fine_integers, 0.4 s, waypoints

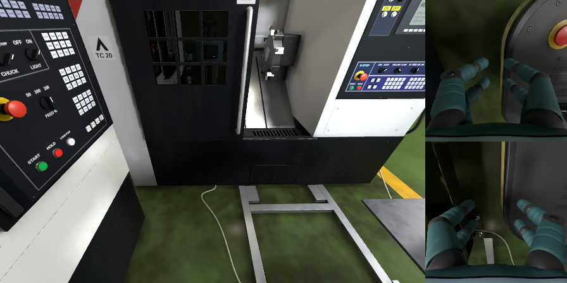R 85 -234 290, 0 0 -100, 0 100 0, 63, tips 19 -40 131, 19 40 131, -19 40 131, -19 -40 131. L 84 236 294, 0 1 -100, 0 -100 -1, 22, tips 18 19 131, 19 -19 131, -19 -19 131, -19 19 131. Base. Head 0 34. Camera 137 0 1312, 83 0 -56, 0 -100 0
8521,-23433,29025,-3,-31413,0,6319,1857,-3982,13087,1857,3957,13124,-1857,3957,13124,-1857,-3962,13123,8406,23594,29392,-31360,50,-3,2183,1833,1882,13079,1857,-1921,13133,-1857,-1865,13076,-1857,1909,13063,0,0,0,-7,6004

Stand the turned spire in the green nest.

8627,-23472,29064,-5,-31397,10,6324,1857,-3922,13117,1857,3960,13138,-1857,3961,13138,-1857,-3960,13138,8475,23596,29373,-31364,50,15,2193,1831,1872,13079,1857,-1973,13127,-1857,-1817,13063,-1857,1917,13057,5266,882,-129,143,6130
